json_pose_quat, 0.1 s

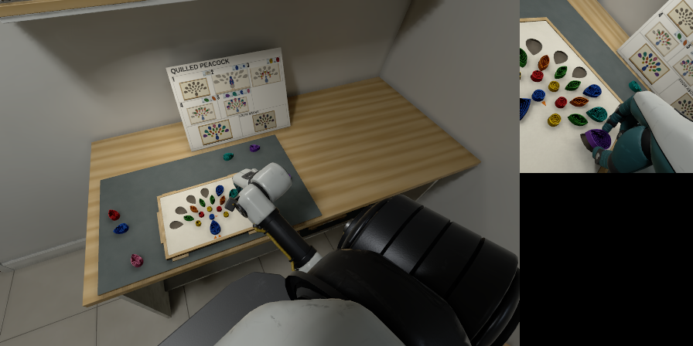R 382 -276 52, 0 0 -100, 100 -8 0, 11, tips 15 30 124, 15 67 125, 7 44 69, -10 41 61, -21 40 55. Base. Head -40 52. Camera 54 -52 700, 46 -40 -80, -65 -76 1
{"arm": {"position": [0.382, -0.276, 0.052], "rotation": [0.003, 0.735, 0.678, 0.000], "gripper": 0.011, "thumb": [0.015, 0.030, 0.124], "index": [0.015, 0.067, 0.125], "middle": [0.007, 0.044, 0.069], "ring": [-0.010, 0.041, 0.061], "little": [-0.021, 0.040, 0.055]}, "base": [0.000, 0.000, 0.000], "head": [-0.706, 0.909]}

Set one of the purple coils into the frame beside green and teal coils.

{"arm": {"position": [0.381, -0.276, 0.043], "rotation": [0.002, 0.735, 0.678, -0.001], "gripper": 0.000, "thumb": [0.015, 0.034, 0.123], "index": [0.015, 0.062, 0.124], "ring": [-0.010, 0.042, 0.061]}}
